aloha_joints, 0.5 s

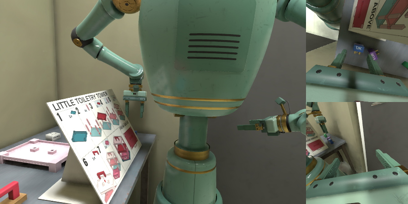R joints -53 21 8 98 -61 58 -151, 146 -257 141, 71 65 -28, 68 -73 3, 110. L joints 60 53 -108 115 78 -76 89, 264 245 133, -11 1 -99, 7 100 0, 62. Torso joints 507. Base. Camera -631 124 346, 99 3 -16, 4 -100 4
[1.045, 0.931, -1.882, 2.009, 1.370, -1.329, 1.557, 0.56, -0.924, 0.369, 0.144, 1.717, -1.067, 1.009, -2.638, 1.00, 0.507, 0.000, 0.000, 0.000]

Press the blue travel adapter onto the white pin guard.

[0.999, 0.861, -1.875, 1.805, 1.447, -1.257, 1.371, 0.56, -0.924, 0.369, 0.144, 1.715, -1.067, 1.010, -2.639, 1.00, 0.507, 0.000, 0.000, 0.000]
